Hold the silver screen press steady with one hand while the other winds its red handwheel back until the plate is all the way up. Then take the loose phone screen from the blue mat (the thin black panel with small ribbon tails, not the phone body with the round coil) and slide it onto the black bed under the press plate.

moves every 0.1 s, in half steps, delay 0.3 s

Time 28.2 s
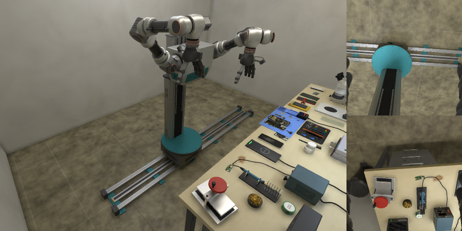C535 R521595466500600500573500569126t500425645i523574647m500574647r477574647e458553518 L606615518500600500427500431126t500576645i523426647m500426647r477426647e630572597

hold
B500498500
B500493499
B500486498
B500479498
B500472497
B500465496
B500459495
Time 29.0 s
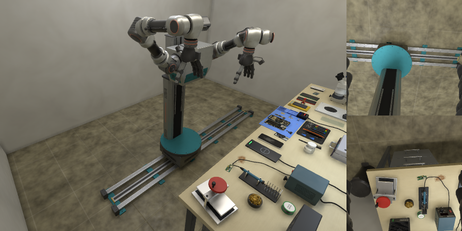C535 R517594462500600500573500568126t500425645i523574647m500574647r477574647e454553514 L602614514500600500427500431126t500576645i523426647m500426647r477426647e625572592

B501454494
B501449494
B500445494
B501441493
B502437492
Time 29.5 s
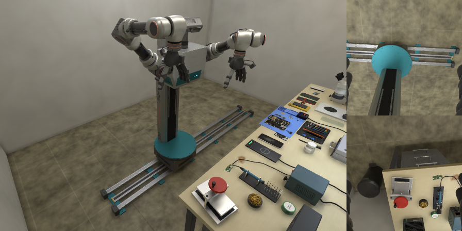C535 R494595444500600500574500567126t500425645i523574647m500574647r477574647e434553500 L580615494500600500426500433126t500576645i523426647m500426647r477426647e607572574

B503434492
B503432492
B503431492
B504430492
B504430492
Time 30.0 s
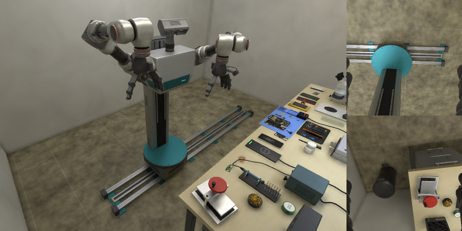C535 R465595422500600500576500565126t500425645i523574647m500574647r477574647e405553477 L553615469500600500424500435126t500576645i523426647m500426647r477426647e580572546

B504430492
B505432492
B506434492
B505437492
B505440493
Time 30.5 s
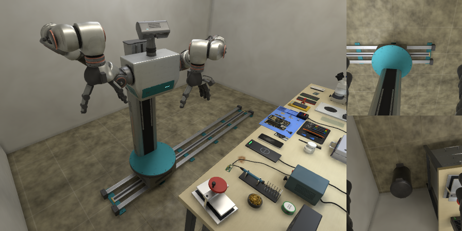C535 R428595393500600500578500562126t500425645i523574647m500574647r477574647e373553453 L517615437500600500422500438126t500576645i523426647m500426647r477426647e551572516

B506444494
B505448494
B504453494
B505459495
B505465496
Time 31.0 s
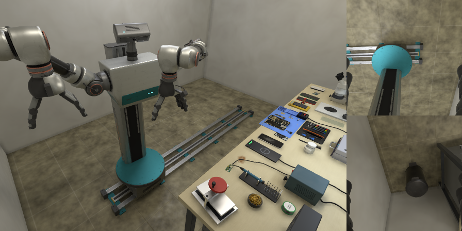C535 R403595373500600500580500560126t500425645i523574647m500574647r477574647e346553432 L493615416500600500420500440126t500576645i523426647m500426647r477426647e525572491

B503471497
B502478497
B502485498
B501491499
hold
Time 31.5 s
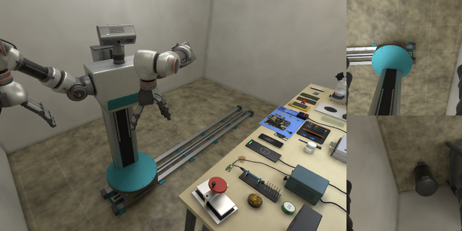C535 R386595360500600500581500559126t500425645i523574647m500574647r477574647e331553421 L477615401500600500419500441126t500576645i523426647m500426647r477426647e511572477

hold
hold
hold
hold
hold
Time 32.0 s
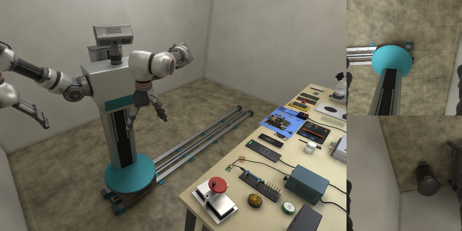C535 R385595360500600500581500559126t500425645i523574647m500574647r477574647e329553419 L476615401500600500419500441126t500576645i523426647m500426647r477426647e509572475

hold
hold
hold
hold
R496504500498502498500
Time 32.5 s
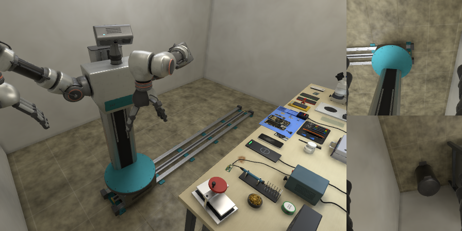C535 R385595360500600500581500559126t500425645i523574647m500574647r477574647e329553419 L476615400500600500419500441126t500576645i523426647m500426647r477426647e509572475

R494508502496504496500
R490510503496506496500
R488514505494510494500
R489518507491512491500
R489524509489512487500
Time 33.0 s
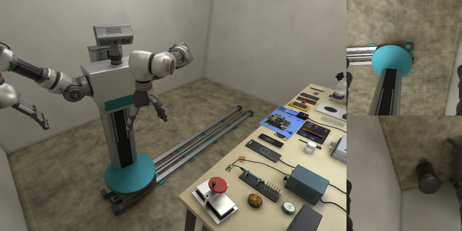C535 R383597360502600497583500556126t500425645i523574647m500574647r477574647e326554420 L476615400500600500419500441126t500576645i523426647m500426647r477426647e509572475

R493528513487514485500
R497530516487514483500
R505532518486512479500
R516534519486512473500
R523536516486510469500
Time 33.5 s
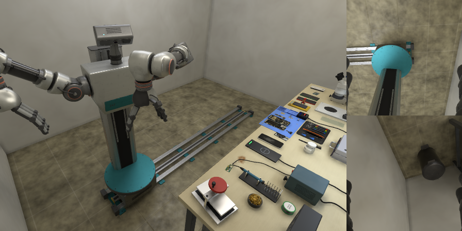C535 R382604363515598484589494545126t500425645i523574647m500574647r477574647e313561425 L476615400500600500419500441126t500576645i523426647m500426647r477426647e509572475

R527536508483504465500e446574506
R531536490479496462500e450588498
R533540459473488462500e458606481
R532548423465482467500e475616466
R534562393458476473500e492622454
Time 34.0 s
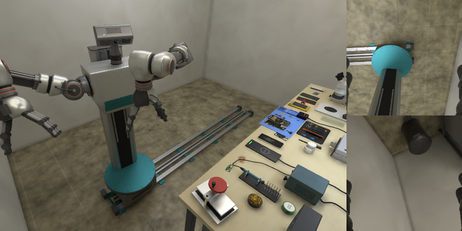C535 R389613364541586469586474543126t500425645i523574647m500574647r477574647e297581427 L476614401500600500419500441126t500576645i523426647m500426647r477426647e509572475

R539574379451474484500e512618445
R553584382444472496500e531608435
R576592394438470505500e549600434 Le500500500
R599592412435468511500e567586429
R623584432429466518500e581572429
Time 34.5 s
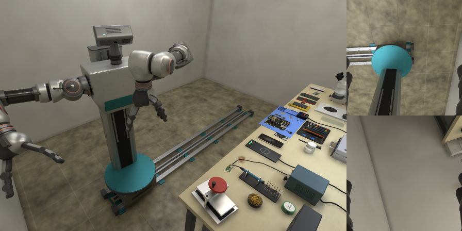C535 R403633334568555451565487575126t500425645i523574647m500574647r477574647e298613413 L476615400500600500419500441126t500576645i523426647m500426647r477426647e509572475

R645578453424464524500e595554428
R658564474420462528500e603536432
R666548495414460531500e613518435
R670536515408460531500e616502443
R665522531404458532500e618488451
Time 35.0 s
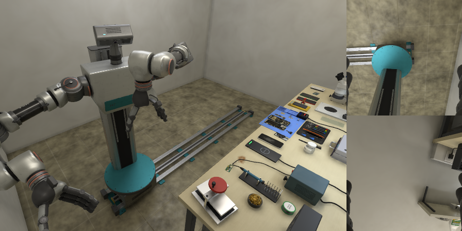C535 R438651320577535447535547581126t500425645i523574647m500574647r477574647e322632394 L476615400500600500419500441126t500576645i523426647m500426647r477426647e509572475

R656512544402456532500
R642504551400458530500
R625498556398460528500
R607498560402460526500e601450488 Le500500500
R591494559406460523500e598432494
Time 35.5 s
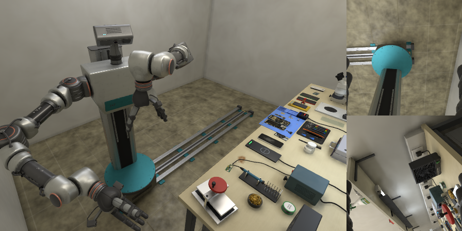C535 R484655331591514460490599512126t500425645i523574647m500574647r477574647e355626381 L476615400500600500419500441126t500576645i523426647m500426647r477426647e509572475

R574490554407462521500e588434501
R560490549413464519500e577442506
R547490542421466516500e569444511
R535492535431468513500e559444515
R524492528439472511500e551450516
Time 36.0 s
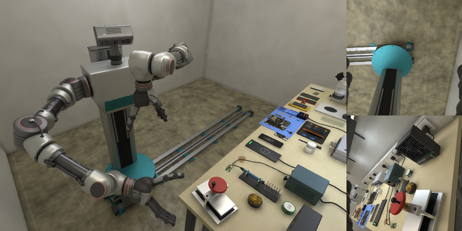C535 R510653349599510490486558420126t500425645i523574647m500574647r477574647e380612380 L476614400500600500419500441126t500576645i523426647m500426647r477426647e509572475

R518490521447476510500e541458515
R513492515457480509500e533466513
R509494511466484507500e525474512
R505494508476488504500e519478511
R502498502488494503500
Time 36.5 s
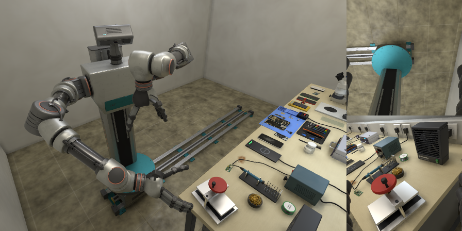C535 R515651355598519507506508401126t500425645i523574647m500574647r477574647e393599384 L476614400500600500419500441126t500576645i523426647m500426647r477426647e509572475

R500498500496498500500
R500500500
hold
hold
hold
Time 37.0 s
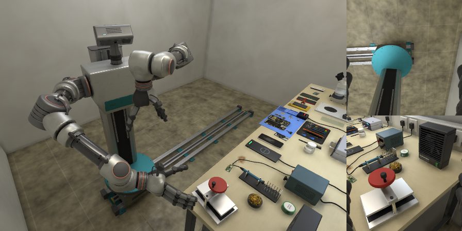C535 R516650356597521509510500400126t500425645i523574647m500574647r477574647e396597385 L476615400500600500419500441126t500576645i523426647m500426647r477426647e509572475

Lt500485506i500508503m500508503r500508503
Lt500452511i500523508m500523508r500523508
Lt500420504i500546510m500546510r500546510
Lt500401482i500555506m500555506r500555506
Li500541502m500541502r500541502
Li500522499m500522499r500522499
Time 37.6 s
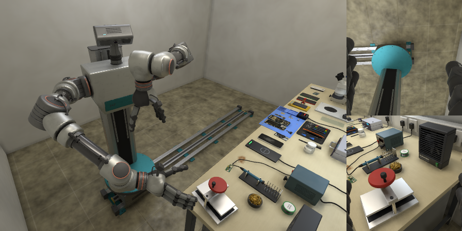C535 R516651356597520509510500400126t500425645i523574647m500574647r477574647e396597385 L476615400500600500419500441076t500540655i523446654m500446654r477446654e509572475

Lt500478486
Lt500490493i500505497m500516497r500505497
Lt500500498i500508487m500522486r500508487
Lt500512500i500507469m500522468r500507469
Lt500518500i500499458m500515457r500499458
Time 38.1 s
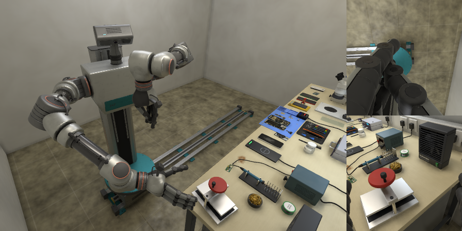C535 R516651356597520509510500400126t500425645i523574647m500574647r477574647e396597385 L476615400500600500419500441000t500482644i523489654m500472657r477489654e509572475

Lt500516500i500492467r500492467
Lm500511473
Lt500508500i500495495r500495495
Lt500505501i500498498m500499496r500498498
Rt500502500i500498500m500498500r500498500 Lt500501499m500501496
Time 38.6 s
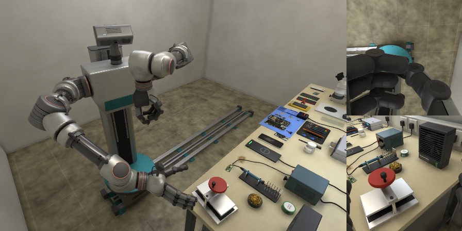C535 R516651356597520509510500400126t500425645i523574647m500574647r477574647e396597385 L476615400500600500419500441000t500498645i523490609m500487614r477490609e509572475

R500504502t500508500i500492500m500492500r500492500 L506502500498496500500
R500508504t500512500i500488500m500488500r500488500 L512506499496494500500t500500501
R500510506t500511500i500489500m500489500r500489500 L522512496494488500500m500501499
R500512506t500509499i500489499m500489499r500489499 L532518496492482501500
R500518506t500507499i500489499m500489499r500489499 L542522495488476501500t500499500m500501499
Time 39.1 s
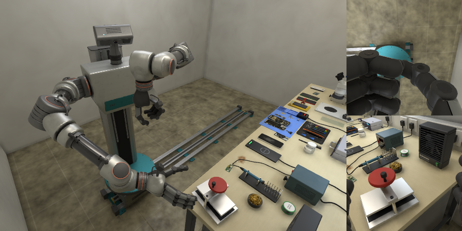C535 R516652357597520509510500400112t500434646i523564647m500564647r477564647e396597385 L478616400500600498421499438000t500500644i523489608m500488609r477489608e511572476

R501526510t500506500i500489500m500489500r500489500 L550526492486472501500t500499500
R503528512t500506500i500488500m500488500r500488500 L556530492486468503500
R503528510t500507500i500487500m500487500r500487500 L558532491484468503500
R507534510t500509500i500488500m500488500r500488500 L558530491484468501500
R509538511t500510500i500488500m500488500r500488500 L558530491484466501500
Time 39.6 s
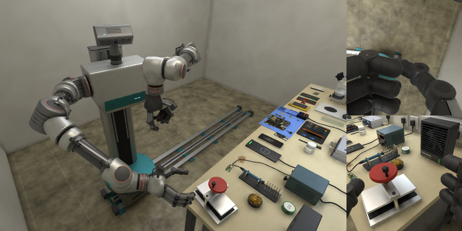C535 R516657359597520509510500400089t500442645i523549647m500549647r477549647e395601384 L489622398500599487438490422000t500500645i523489608m500488608r477489608e522573481

R511542513t500510499i500494500m500494500r500494500 L558530491484466501500
R511542511t500510500i500495500m500495500r500495500 L558530491484468501500
R513542511t500510500i500496500m500496500r500496500 L558532491484468501500
R517542509500500502500t500511500 L558532491484466501500
R519540507t500502500i500498500m500498500r500498500 L555530490482466501500
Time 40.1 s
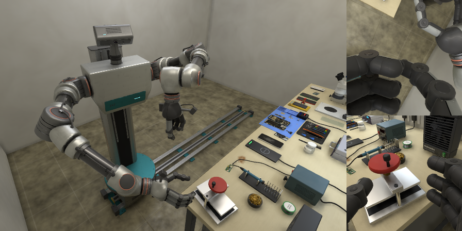C535 R519667362597520510510500400062t500455645i523535647m500535647r477535647e398609384 L505630395505596473465476409000t500500645i523489608m500489608r477489608e532575488

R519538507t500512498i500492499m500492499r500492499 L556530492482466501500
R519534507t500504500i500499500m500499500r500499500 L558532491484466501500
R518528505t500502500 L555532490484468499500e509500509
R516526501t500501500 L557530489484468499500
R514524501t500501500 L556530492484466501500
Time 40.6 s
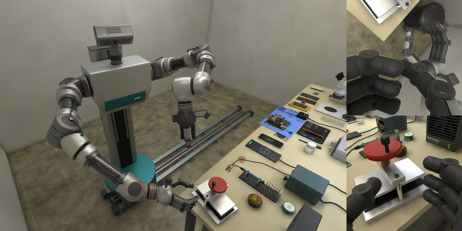C535 R524678364597521510510500401044t500466644i523528646m500528646r477528646e404618385 L521639392515591461496461408000t500500645i523489608m500489608r477489608e539578493

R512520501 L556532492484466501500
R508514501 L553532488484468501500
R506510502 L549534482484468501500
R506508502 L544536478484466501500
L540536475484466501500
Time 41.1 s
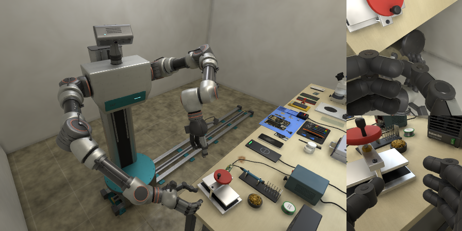C535 R527685364597521510510500400046t500467645i523530647m500530647r477530647e409623388 L539649389528584454528447420000t500500645i523489608m500489608r477489608e541579494

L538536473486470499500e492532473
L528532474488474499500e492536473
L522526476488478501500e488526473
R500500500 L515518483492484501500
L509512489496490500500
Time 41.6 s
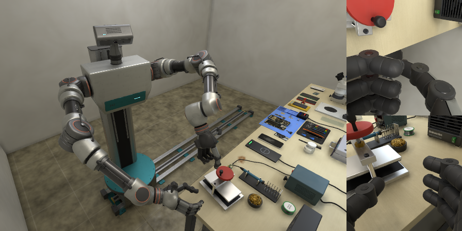C535 R528685365597521510510500400046t500467645i523530647m500530647r477530647e410624388 L549658382540579453547438437000t500500645i523489608m500489608r477489608e539587488

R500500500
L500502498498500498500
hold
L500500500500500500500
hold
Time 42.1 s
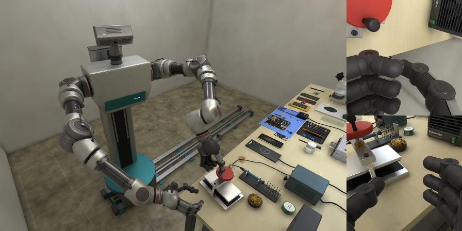C535 R528685365597521510510500400046t500467645i523530647m500530647r477530647e410624388 L551661379544577453552436444000t500500645i523489608m500489608r477489608e537589484

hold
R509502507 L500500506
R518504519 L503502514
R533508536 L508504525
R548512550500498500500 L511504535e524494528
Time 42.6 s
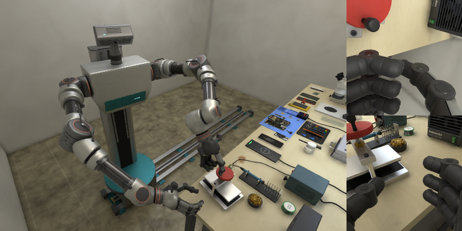C535 R529686365597521510510500400046t500467645i523530647m500530647r477530647e411625388 L551661380544577453552436444000t500500645i523489608m500489608r477489608e537589485

R557514558 L513506543e533500536
R559514560500498500500 L514508545e533498538
R552510554 L511506543
R546506545 L509506539
R537504531 L506504530
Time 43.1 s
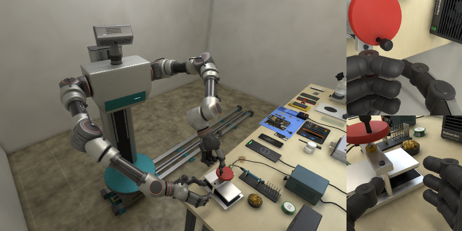C535 R543689380597521512512500401046t500467645i523530647m500530647r477530647e420629394 L554662391544576453552435444000t500500645i523489608m500489608r477489608e544587493

R530502524 L506502520
R521502516
R513500507 L500502502
R506500504
L500500500
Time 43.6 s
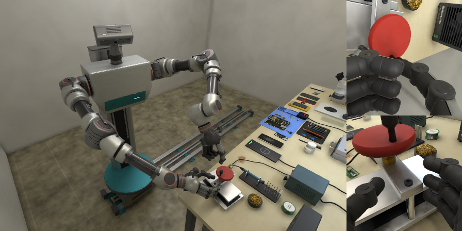C535 R552690388597521511512500401046t500467645i523530647m500530647r477530647e428631400 L556663397544576453552436444000t500500645i523489608m500489608r477489608e547586498

hold
hold
Rt500502500i500498500m500498500r500498500 L494512500
Rt500508500i500492500m500492500r500492500 L488526501
Rt500512500i500488500m500488500r500488500 L490532499
Rt500512500i500488500m500488500r500488500 L498530498
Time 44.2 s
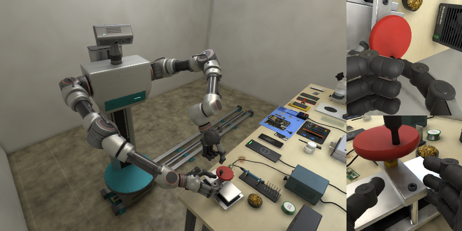C535 R552690388597521511511500401046t500467645i523530647m500530647r477530647e429632401 L555664397544577453552436444000t500500645i523489608m500489608r477489608e547586498

Rt500503500i500501500m500499500r500501500 L500524498
Rt500501498i500502499m500498498r500502499 L500514496
Rt500506497i500500499m500495497r500500499 L499506490
Rt500510496i500495498m500491497r500495498 L499500482
L502498474
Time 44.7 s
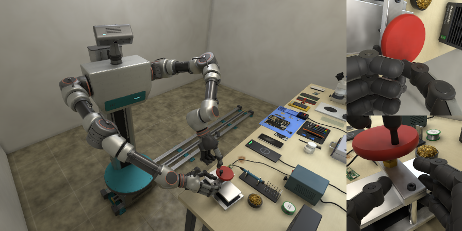C535 R552690388597521511511500401032t500476645i523521647m500525648r477521647e429632401 L554671397544577453553436444000t500500645i523489608m500489608r477489608e547590496

Rt500510497i500495499m500489497r500495499 L508498469
Rm500488497 L514500469
L520500472
R498498498500500500500t500510497r500495499 L527500480t500502501
Ri500499500m500488497 L531498486
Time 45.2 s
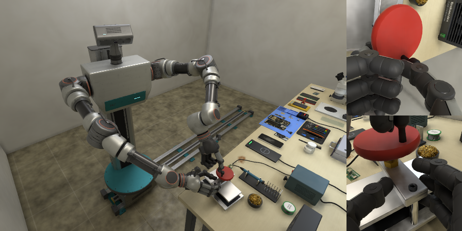C535 R553690388597521511512500401029t500478643i523516645m500525647r477519645e429632401 L556671389544577453553436444000t500499644i523489608m500489608r477489608e545593491

Rm500487497 L533498491
L534498497
L535498507t500502501
R500500500 L533498515
L528498522t500502501
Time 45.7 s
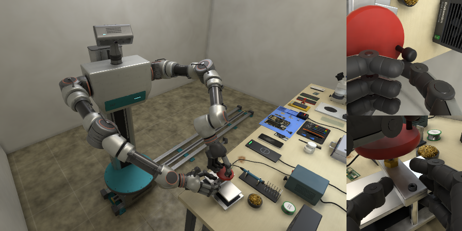C535 R552690388597521512512500401029t500478643i523515645m500525647r477518646e429631401 L563671386544577453553436444000t500499645i523489608m500489608r477489608e546597491

L522500526e514490521
L514500529
L508498531
L501498534t500499500
L493498535t500498499e516492531
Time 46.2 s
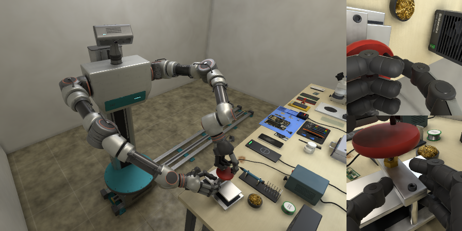C535 R552690388597521512512500401029t500478644i523515645m500525647r477518646e429632401 L571671391544576453552436444000t500502646i523489608m500489608r477489608e550596496

L484500531t500497499e518502529
L480498528
L474498522t500496498
L469498516t500496498
L467498509
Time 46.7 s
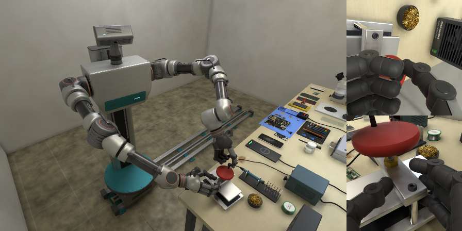C535 R552690388597521512512500401029t500478644i523515645m500525647r477518646e429632401 L569670400544576453552435444000t500503646i523489608m500489608r477489608e554594504

L466498503t500496498
L465500495
L467500487
Rt500510498i500499500m500487496r500494498 L472498480
L476498474t500499499
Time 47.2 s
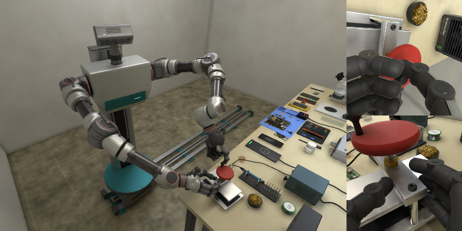C535 R552690388597521512512500401029t500478644i523515645m500525647r477518646e429632401 L561670403544576453552435444000t500500645i523489608m500489608r477489608e553591503

L482500469
L490500469t500501500
L496498474t500502501
L500498480t500503502
L503500486t500503502
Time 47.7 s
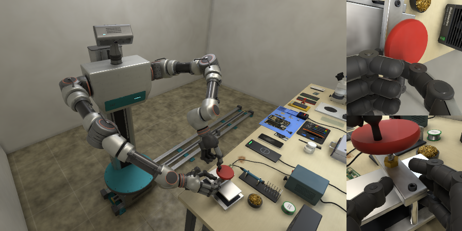C535 R552690388597521512512500401029t500478644i523514644m500525647r477518646e429632401 L554670396544577453553436444000t500497643i523489608m500489608r477489608e549592496

L503502490t500504502
L503502492
L502502494t500507504
L501496508t500508504
L502488520t500509505
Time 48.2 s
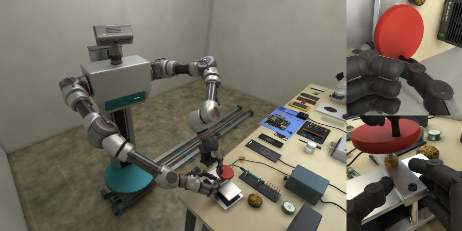C535 R552690388597521512512500401029t500479644i523514644m500525647r477518646e429632401 L554669393544577453553436444000t500495642i523489608m500489608r477489608e547594494

L512474519t500508503
L521462512t500501500e506478520
L536462499t500498499
L545468490
L531482492
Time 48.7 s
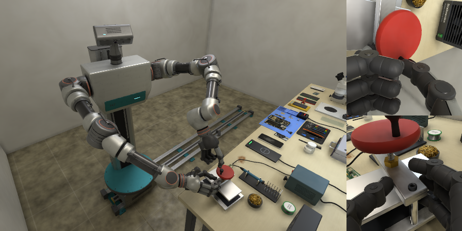C535 R552690388597521512512500401029t500479644i523514644m500525647r477518646e429632401 L556664396544576453552436444000t500503646i523489608m500489608r477489608e549590499

hold
L500500500
hold
Rt500507498m500489497r500495498
Rt500502499m500496499r500498499
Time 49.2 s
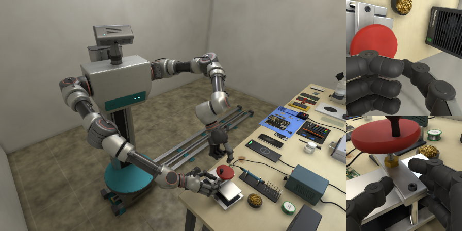C535 R552690388597521512512500401029t500479644i523514644m500525647r477518646e429632401 L563659394544577453553436444000t500501646i523489608m500489608r477489608e550590500

Rt500499500i500501500m500501500r500501500
Rt500499500i500502500m500501500r500501500
Rt500498500i500503500m500502500r500502500
Rt500498500i500503500m500502500r500503500
Rt500494500i500508501m500505500r500507500
Rt500489500i500514501m500507499r500510500
Rt500491500i500513501m500504499r500509500
Ri500509501
hold
